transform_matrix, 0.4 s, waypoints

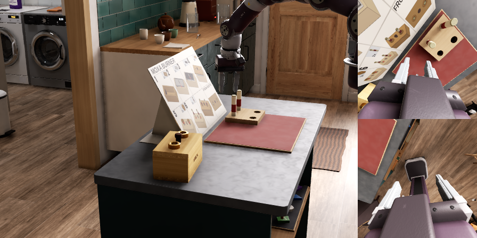R 344 -66 1139, 0 0 -100, 0 -100 0, 94. L 608 312 1012, 12 -2 -99, -27 -96 -1, 42. Base. Camera -934 1178 1495, 87 -38 -32, -40 -92 -1
right matrix: 1.000 0.000 -0.002 0.344 0.000 -1.000 -0.002 -0.066 -0.002 0.002 -1.000 1.139; gripper: 0.094
left matrix: 0.955 -0.274 0.119 0.608 -0.273 -0.962 -0.023 0.312 0.120 -0.010 -0.993 1.012; gripper: 0.042
base: 0.000 0.000 0.000

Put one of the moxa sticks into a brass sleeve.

right matrix: 1.000 0.000 -0.001 0.344 0.000 -1.000 0.000 -0.066 -0.001 0.000 -1.000 1.139
left matrix: 0.950 -0.265 0.165 0.646 -0.261 -0.964 -0.043 0.265 0.171 -0.002 -0.985 1.000
